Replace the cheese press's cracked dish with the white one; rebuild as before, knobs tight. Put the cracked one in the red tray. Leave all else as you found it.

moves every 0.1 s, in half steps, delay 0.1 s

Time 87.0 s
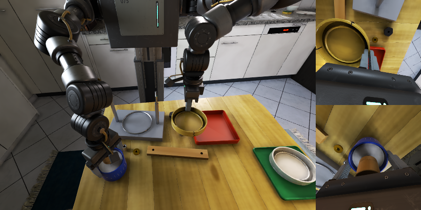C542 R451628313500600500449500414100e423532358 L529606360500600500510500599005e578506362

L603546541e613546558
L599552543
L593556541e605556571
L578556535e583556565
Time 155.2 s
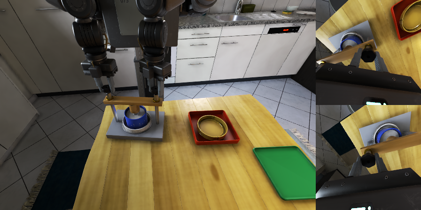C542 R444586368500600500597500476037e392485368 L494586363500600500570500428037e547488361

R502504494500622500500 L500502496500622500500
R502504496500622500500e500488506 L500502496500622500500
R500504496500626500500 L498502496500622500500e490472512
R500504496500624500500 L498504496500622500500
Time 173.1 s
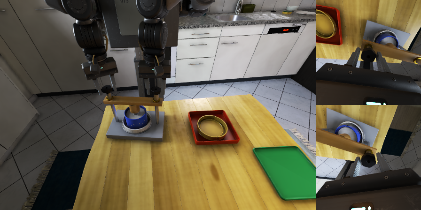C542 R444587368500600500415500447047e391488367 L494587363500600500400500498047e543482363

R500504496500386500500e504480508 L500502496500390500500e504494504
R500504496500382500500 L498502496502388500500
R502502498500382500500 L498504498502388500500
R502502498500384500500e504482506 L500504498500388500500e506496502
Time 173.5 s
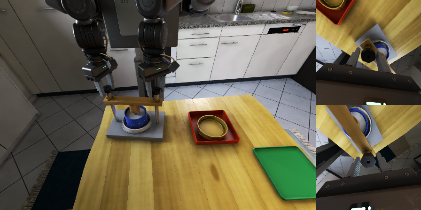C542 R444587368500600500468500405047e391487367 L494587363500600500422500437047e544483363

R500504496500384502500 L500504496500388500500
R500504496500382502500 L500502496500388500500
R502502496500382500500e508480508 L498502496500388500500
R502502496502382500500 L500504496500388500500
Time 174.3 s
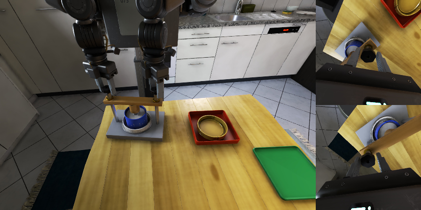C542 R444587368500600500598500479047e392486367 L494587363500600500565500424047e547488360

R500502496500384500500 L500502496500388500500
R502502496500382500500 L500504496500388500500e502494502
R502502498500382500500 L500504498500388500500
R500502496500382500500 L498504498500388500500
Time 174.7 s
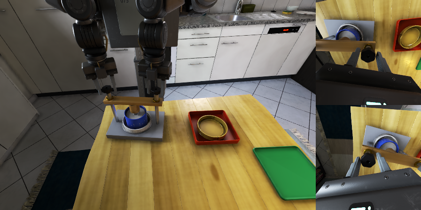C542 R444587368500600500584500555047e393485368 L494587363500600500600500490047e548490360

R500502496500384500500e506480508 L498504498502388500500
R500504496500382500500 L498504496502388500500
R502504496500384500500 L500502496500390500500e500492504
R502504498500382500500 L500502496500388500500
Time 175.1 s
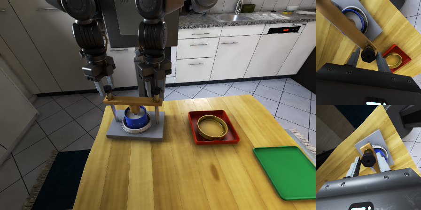C542 R444587368500600500520500598047e393484368 L494587363500600500579500561047e549493359

R500502496500382500500e506478510 L498502498500388500500
R500502496500384500500 L498502496500388500500
R502502496500384500500 L500504496500388500500
R502502498500382500500 L500504496502388500500e502496502
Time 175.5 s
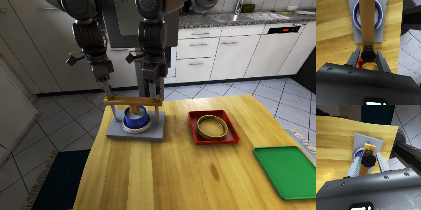C542 R444587368500600500453500588047e394483368 L494587363500600499525501597047e549494359

R500502496500384500500 L500504496502388500500
R500504496500390502500e508478508 L498502498500394500500
R500504496500428500500 L498502498500430500500
R502502498500468500500
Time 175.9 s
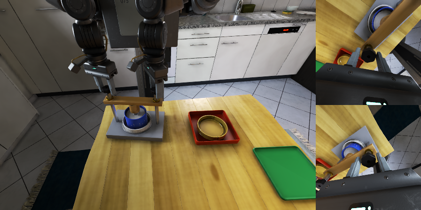C542 R444587368500600500404500528047e395482369 L494587363500600500451500587047e550496358

hold
R500502496500500500477 L500504496500500500477
R500504496
hold
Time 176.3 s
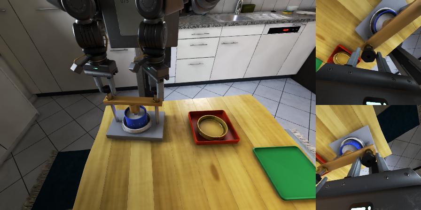C542 R444587368500600500403500525037e394482369 L494587363500600500449500586043e550496358

hold
hold
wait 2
R502504496502546500500 L500502496500544500500
R502504496502592500500 L500502496500588500500
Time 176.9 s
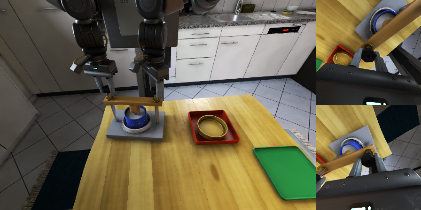C542 R444587368500600500406500533036e394482369 L494587363500600500456500590037e550496358

R502504496500620500500e502490504 L500502496500616500500e492472508
R502504496500622500500 L500502496500616500500
R502504496500624500500 L500502496500618500500
R502504496500624500500e500492504 L500502496500618500500
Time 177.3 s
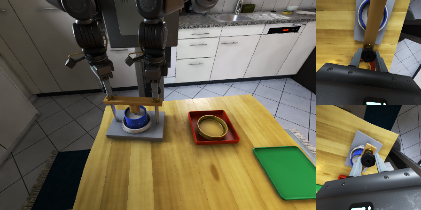C542 R444587368500600500460500592036e394484368 L494587363500600500532500595037e549494359

R502504496500622500500 L500502496500618500500
R502504496500620500500e502488506 L500502496500618500500e490472510
R502504496500622500500 L500502496500618500500
R502504496500624500500 L500502498500618500500
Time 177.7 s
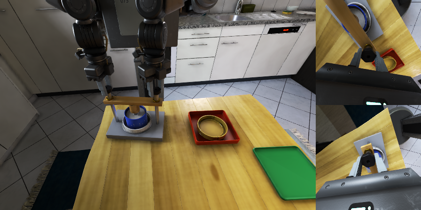C542 R444587368500600500531500595036e393484368 L494587363500600500586500552037e549493359

R502504496500622500500e500490504 L500504498500616500500
R502504496500624500500 L500504498500618500500
R502504496500624498500e500488506 L500504498500618500500e492472510
R502504496500622498500 L500504498500616500500
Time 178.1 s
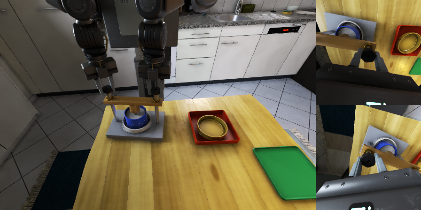C542 R444587368500600500595500531036e393485368 L494587363500600500594500466037e548490360

R502504496500620500500 L500504498500616500500
R502504496500622500500 L500504498500618500500e494474510
R502504496500622500500 L500504496500618500500
R502504496500622498500e500488506 L500504496500618500500
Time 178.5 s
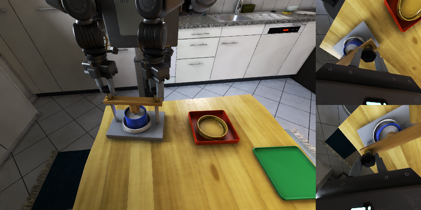C542 R444587368500600500587500452036e392486367 L494587363500600500541500409037e546487361

R502504496500622498500 L500504496500616500500
R502504496500622498500 L500504496500616500500
R502504496500622498500 L500504496500616500500e492472512
R502504496500618498500 L500504496500614500500
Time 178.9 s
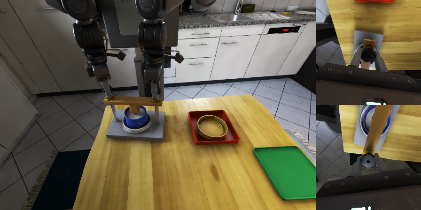C542 R444587368500600500523500403036e392487367 L494587363500600500464500407037e545485362

R502504496500604498500e498488506 L500504496500602500500
R502504496500592500500 L500504496500590500500
R502504496500582500500 L500504496500582500500
R502504496500574500500 L500504496500574500500
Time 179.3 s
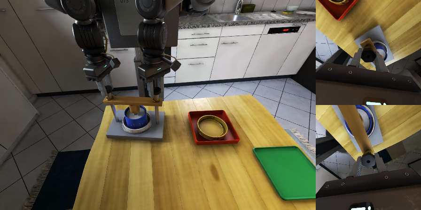C542 R444587368500600500467500406036e391487367 L494587363500600500420500440037e544484362

R502504496500550500500 L500504496500550500500
R502504496500524500500 L500504496500524500500
hold
hold
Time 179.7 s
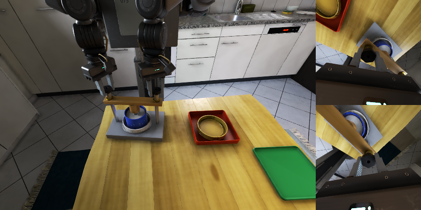C542 R444587368500600500443500418036e391488367 L494587363500600500407500463037e544483362

R500504498500506500514 L500504498502504500514
hold
L500504498500504500500
L498502496
R500500496 L498498496500502500500
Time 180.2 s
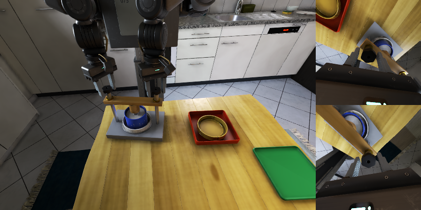C542 R444587368500600500442500419050e391488367 L494588363500600500407500464051e544484362

R502486496 L498486496e500468516
R500470496500498500500 L502472496
R494454498500494500500 L508456496500494500500
R484446500502488500520e478440536 L518446496500488500520
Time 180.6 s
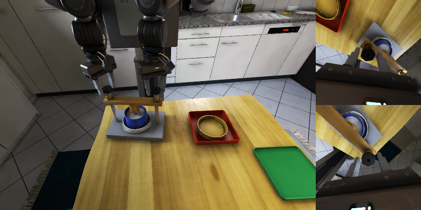C542 R444583368500600500442500418050e390484369 L494583363500600500406500465051e545479365

R466444500500482500500 L536442494500480500500
R450448501500478500500 L548448493500478500500
R450462501500480500500 L548462493502480500500
R464476500502486500500 L536476492502488500500
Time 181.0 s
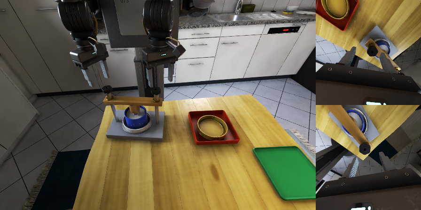C542 R438573369500600499451500413070e383478374 L500573363500600500411500455071e553473369

R480492498 L520490492500494500500
L506498494500498500500
R500502496 L500504496
hold
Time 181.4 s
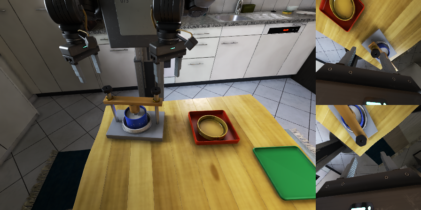C542 R433570369500600500456500410070e378476378 L505570362500600500414500450071e558471371

hold
hold
hold
hold
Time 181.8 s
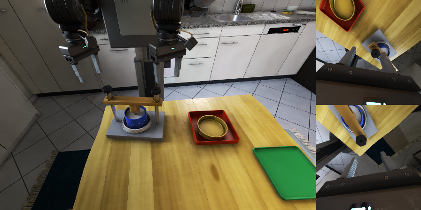C542 R433570369500600500456500410070e378476378 L505570362500600500414500450071e558471371

hold
hold
hold
hold
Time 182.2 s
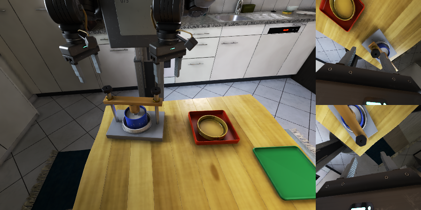C542 R433570369500600500456500410070e378476378 L505570362500600500414500450071e558471371

done
